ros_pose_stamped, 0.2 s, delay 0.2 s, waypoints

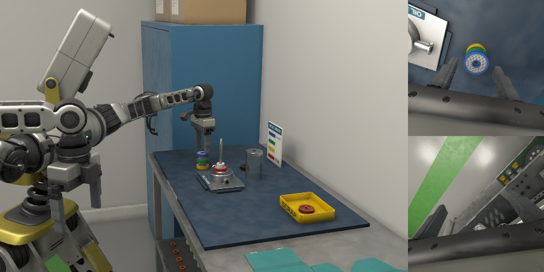R 339 -319 1036, 0 0 -100, 0 100 0, 110. L 317 453 949, 0 0 -100, -73 69 0, 63. Base. Camera 874 -999 1440, -34 90 -28, 93 36 0
right_pose: {position: {x: 0.3390, y: -0.3187, z: 1.0357}, orientation: {x: 0.000, y: 1.000, z: 0.000, w: 0.000}}
right_gripper: {position: 0.1100}
left_pose: {position: {x: 0.3170, y: 0.4532, z: 0.9493}, orientation: {x: -0.396, y: 0.918, z: 0.001, w: 0.001}}
left_gripper: {position: 0.0634}
base: {forward: 0.0000, left: 0.0000, turn_left: 0.000}

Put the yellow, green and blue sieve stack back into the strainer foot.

right_pose: {position: {x: 0.3390, y: -0.3186, z: 1.0358}, orientation: {x: 0.000, y: 1.000, z: 0.000, w: 0.000}}
left_pose: {position: {x: 0.3165, y: 0.4537, z: 0.9029}, orientation: {x: -0.395, y: 0.918, z: 0.001, w: 0.001}}
base: {forward: 0.0000, left: 0.0000, turn_left: 0.001}
